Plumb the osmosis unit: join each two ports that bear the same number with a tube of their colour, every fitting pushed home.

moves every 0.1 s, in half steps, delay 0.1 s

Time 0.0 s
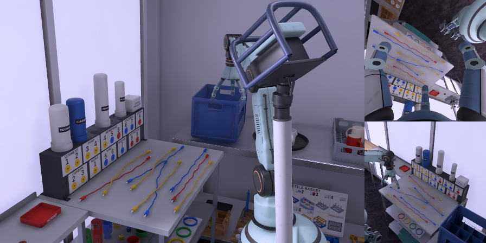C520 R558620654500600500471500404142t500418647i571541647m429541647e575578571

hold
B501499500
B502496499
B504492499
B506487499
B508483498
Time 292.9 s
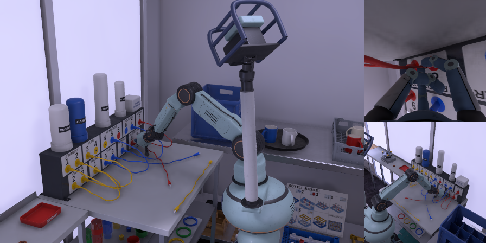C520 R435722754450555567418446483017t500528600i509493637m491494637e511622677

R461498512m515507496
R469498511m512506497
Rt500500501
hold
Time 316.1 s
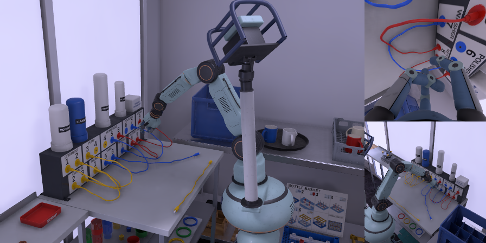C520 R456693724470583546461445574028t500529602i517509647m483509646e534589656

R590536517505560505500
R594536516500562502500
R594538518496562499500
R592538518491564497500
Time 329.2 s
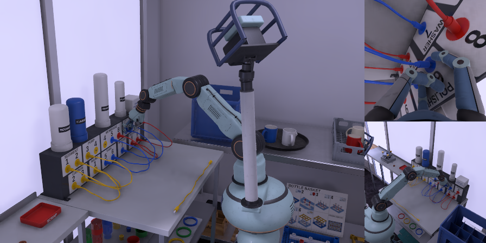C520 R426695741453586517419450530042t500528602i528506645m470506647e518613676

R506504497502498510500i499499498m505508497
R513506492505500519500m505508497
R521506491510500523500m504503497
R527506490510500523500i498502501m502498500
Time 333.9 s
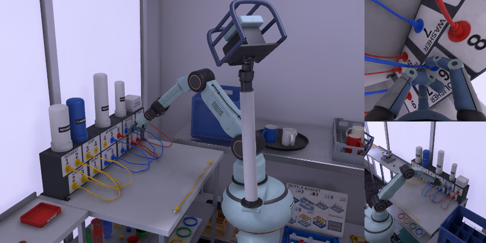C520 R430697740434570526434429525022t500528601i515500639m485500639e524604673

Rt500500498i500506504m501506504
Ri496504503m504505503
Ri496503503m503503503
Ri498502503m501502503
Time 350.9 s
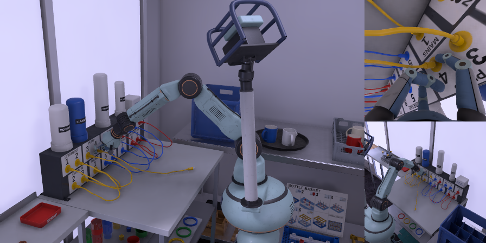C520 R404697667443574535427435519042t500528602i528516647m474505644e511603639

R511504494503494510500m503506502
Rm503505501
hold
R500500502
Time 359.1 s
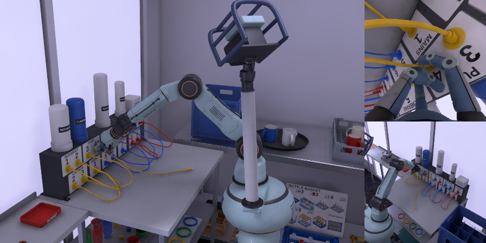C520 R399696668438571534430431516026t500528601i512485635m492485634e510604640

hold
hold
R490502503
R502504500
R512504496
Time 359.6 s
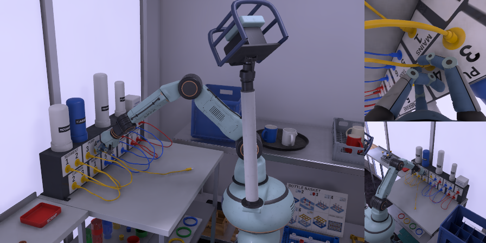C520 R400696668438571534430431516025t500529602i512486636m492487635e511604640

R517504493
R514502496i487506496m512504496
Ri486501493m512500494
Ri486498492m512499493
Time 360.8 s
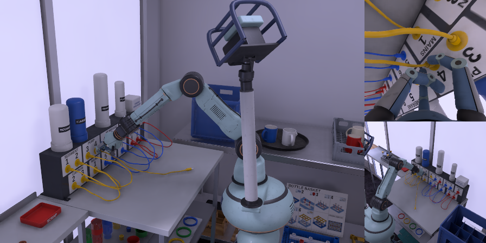C520 R403696667437570534430430516027t500528600i520503640m483503640e513602639

Rt500501502i494503503m502503503
Ri496502503m502502503
Ri498502502
Ri500502502
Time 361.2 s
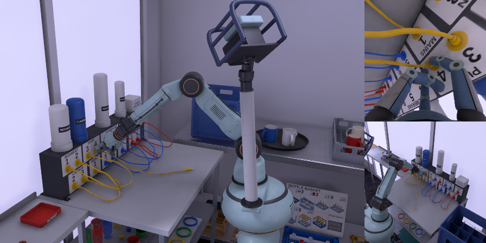C520 R403696667437570534430430516028t500529602i517508645m483508645e513602639

hold
hold
R515472492500506500500
R534450487500514498500
R562456495497532496500
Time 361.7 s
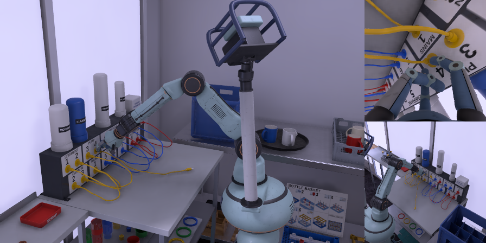C520 R405692666438570536431430518029t500529602i517510646m483509646e514600638

R580476506493550497500
R585496513493560497500
R586512517493560495500
R588522519491560495500
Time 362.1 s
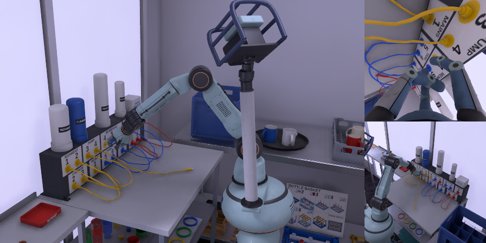C520 R423688667456573552441433545029t500529602i517510646m483509646e522594635

R588528519491562497500
R584530519492562499500
R584532519492562499500
R584530521492560499500
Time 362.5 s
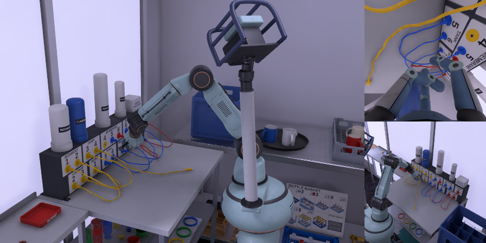C520 R442694672483577561467437571029t500529602i517510646m483509646e522593634

R587532523492562499500
R584532521492562501500
R586532521492560503500
R586532521494560503500
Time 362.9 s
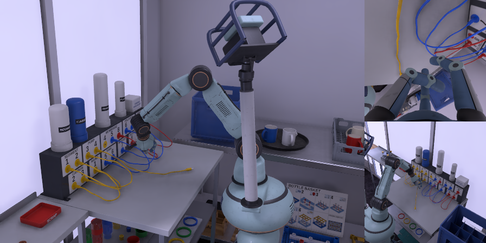C520 R462701676510581558504442581029t500529602i517510646m483509646e522594636

R585530523494560503500
R585530523495560505500
R584530521495558507500
R586530521495558507500
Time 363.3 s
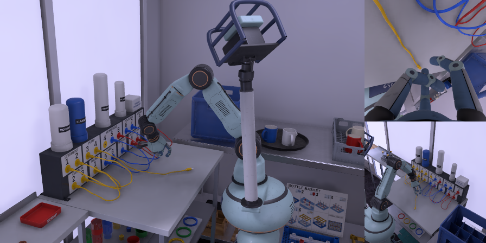C520 R482708680530584545542446573029t500529602i517510646m483509646e523593641

R587530523495560507500
R582528522497558507500
R578526520499552506500
R568522518499542504500
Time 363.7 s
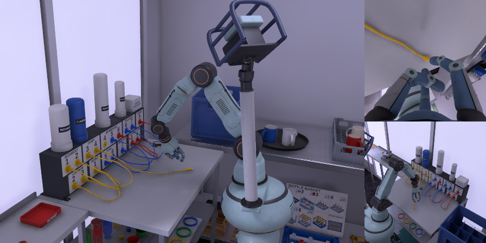C520 R501715684541587526573451549029t500529602i517510646m483509646e526592648

R555520514499530504500
R531512507500516502500
hold
hold
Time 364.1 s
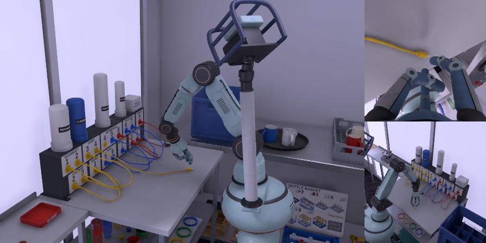C520 R511718686543588518582453534029t500529602i517510646m483509646e529592653

hold
hold
R502516500
R502532500500498500500
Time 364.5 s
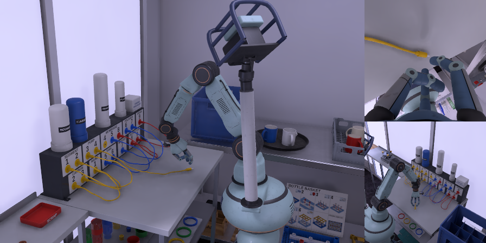C520 R510718686543588518582453534029t500529602i517510646m483509646e529592653

R500538500
R500536500500498500500
R500530500
R500522500
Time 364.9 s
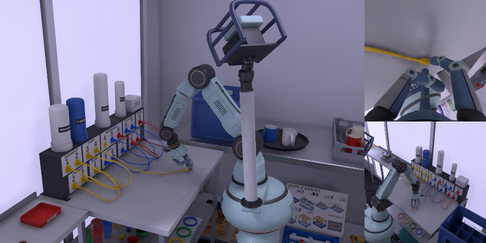C520 R511726686543588518581453535029t500529602i517510646m483509646e524596655

hold
R500502500
hold
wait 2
Ri484491494m517491493
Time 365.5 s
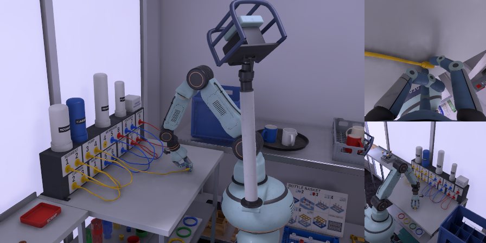C520 R511728686543588519581453535029t500529602i517510646m483509646e522597656

Ri483491493
Ri484491493m517491493
Ri481492490m518492490
Ri481493489m519494489
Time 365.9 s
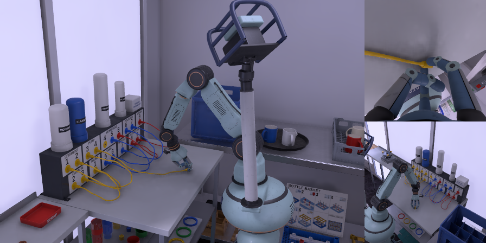C520 R511728686543588519581453535020t500529602i513504645m488504645e522597655

Rm519495490
Ri481496490
hold
Rt500499499
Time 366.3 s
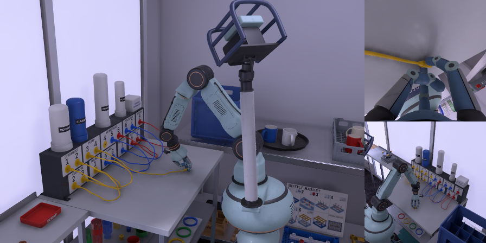C520 R511728686543588519581453535019t500529602i513502645m489502644e522597655

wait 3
Rt500500501i500502498m501501498
Ri510506499m490506499
hold
Ri510506498m490506498
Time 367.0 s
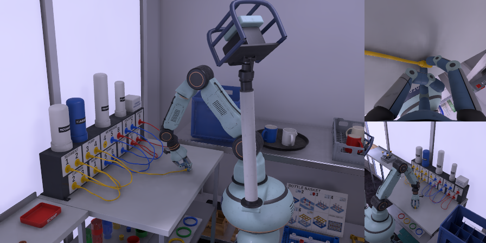C520 R511728686543588519581453535021t500528602i515504644m488503644e522597655

Ri503503501m495504501
Rt500500499i497502502m501502502
Ri495501503m503501504
Ri495500502m504500503
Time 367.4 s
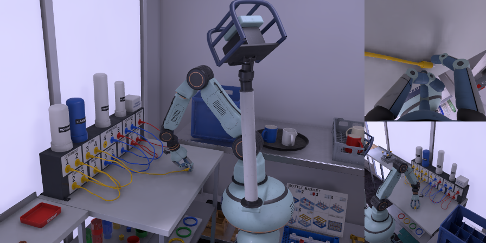C520 R511728686543588519581453535034t500528602i522509644m479509644e522597656

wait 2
Rt500500501i499500500
Rm501500500
hold
R498502498
R494502499
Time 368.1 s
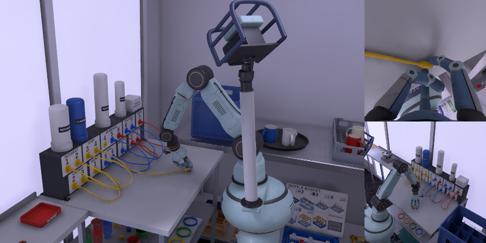C520 R511728686543588519581453535028t500528602i517509646m483509647e522597656

R496502499
hold
hold
Rm500501500
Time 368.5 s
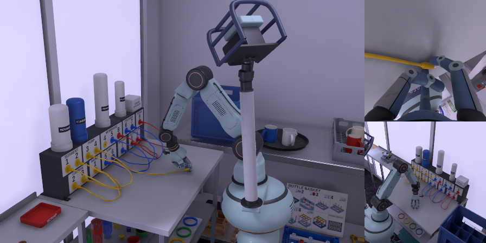C520 R510729686543588519581453535028t500528602i517509646m483509647e522598655

Ri491495500m509496500
Ri483491493m517490492
Ri483490492m518489491
Ri481490488m519489487
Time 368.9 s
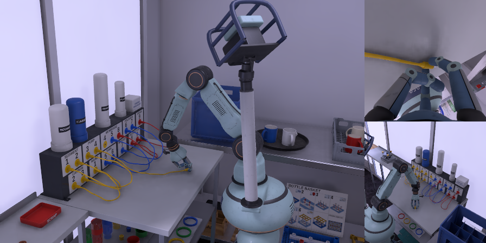C520 R510729686543588519581453535022t500528602i513507647m487508647e522598655

Ri482493489m518493489
Ri482496490m517495490
Ri482497491
hold
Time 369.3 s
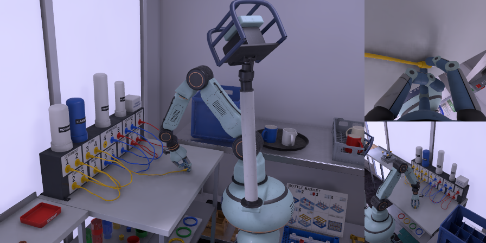C520 R510728686543588519581453535019t500528602i512502645m488503645e522598655

Rt500500499m517496491
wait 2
R498498500
R496492499
R485480496500498500500
R473468494498492500500
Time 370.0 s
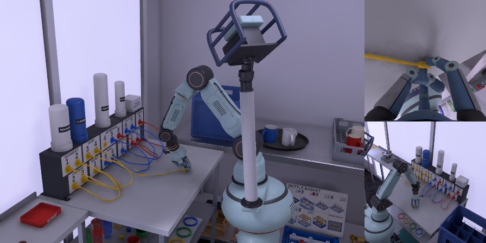C520 R510728686543588519581453535019t500528601i512502645m487502645e522597655

R458454492493476497500
R448448490491460493500
R439448485489448492500
R432452482488442490500
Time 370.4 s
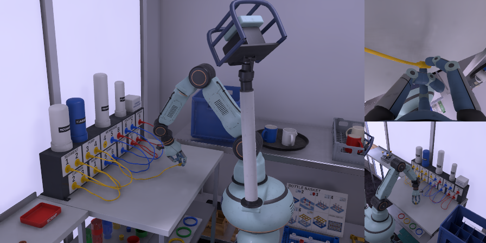C520 R501718685542588522573453550019t500528602i512502645m487502645e524594651

R428458481490442487500
R426462481492442487500
R424464479492440487500
R426464477494442485500
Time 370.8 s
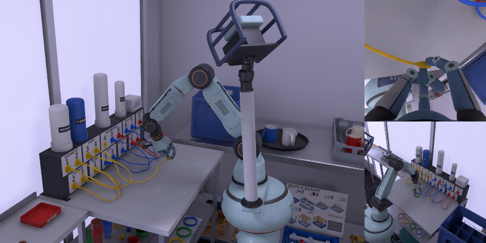C520 R485709681537587533539453579019t500528601i512502645m487502645e523594645

R426466479496442484500
R426466479496442486500
R424466479498442486500
R426466481502442484500
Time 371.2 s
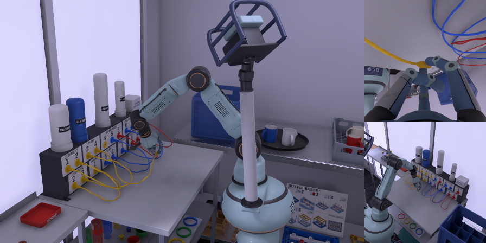C520 R468701676529585544495455589019t500528601i512502645m487502645e520596640

R424466481504440485500
R425468483504440485500
R424474489506442487500
R421480498508442489500
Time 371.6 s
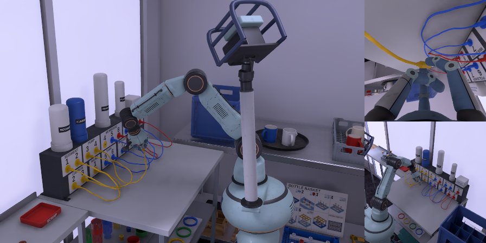C520 R451693673516581556451457576019t500528601i512502645m487502645e516598636

R420490508510442488500
R420498516510440488500
R421506524511442490500
R425512528513444492500
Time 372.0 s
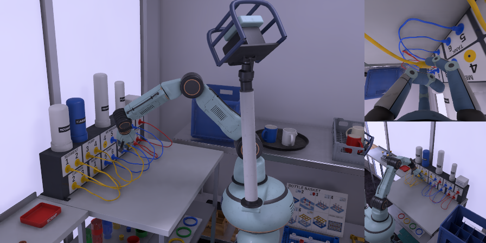C520 R433690675497576564420460544019t500528601i512502645m487502645e512602634

R433522526511452494500
R443526523508462497500
R454520519504478499500
R464512514
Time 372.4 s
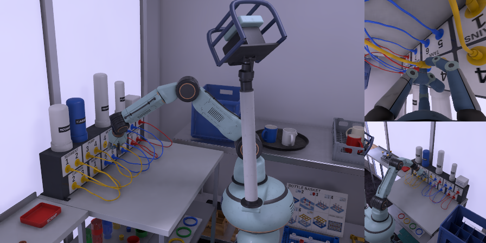C520 R417694680477572566408463509019t500528602i512502645m487502645e508607636

R481506507
R494502503
hold
hold
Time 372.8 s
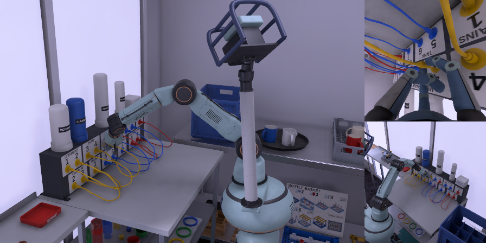C520 R412696682475572565408462506019t500528601i512502645m487502645e505610637

hold
hold
hold
hold
R491500507500498502500
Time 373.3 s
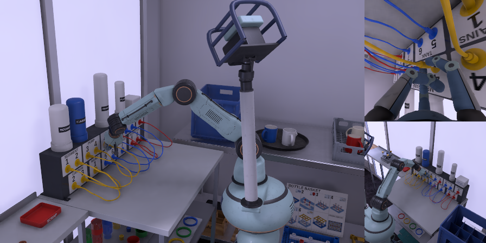C520 R412696682475572565408462506019t500528602i512502645m487502645e505610637

R484502513503496504500
R486504514
R492502511500498502500
R493500509
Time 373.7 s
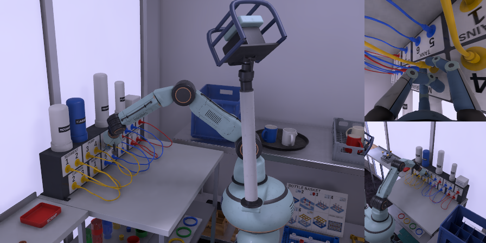C520 R410696685473570565408461504019t500528601i512502645m487502645e504611638

R493500507
R493500505
R494500501
hold
